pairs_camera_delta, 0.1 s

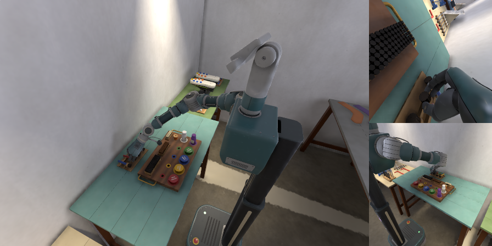R -324 222 1129, -40 60 70, -39 57 -72, 17, tips 15 30 124, 24 63 125, 6 62 124, -10 40 62, -21 40 56. Base. Camera 1754, 3 -76 -64

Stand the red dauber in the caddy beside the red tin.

position x=+6 y=-19 z=-20 rotation rx=-2.6 ry=+3.5 rz=-3.6 grip=-16 thumb thumb_x=+1 thumb_y=+10 thumb_z=-3 index index_x=-1 index_y=-7 index_z=-2 middle middle_x=+0 middle_y=-2 middle_z=+0 ring ring_x=+0 ring_y=+0 ring_z=-3 little little_x=+0 little_y=+0 little_z=-2 | base forward=+0 left=+0 turn_left=+0.0
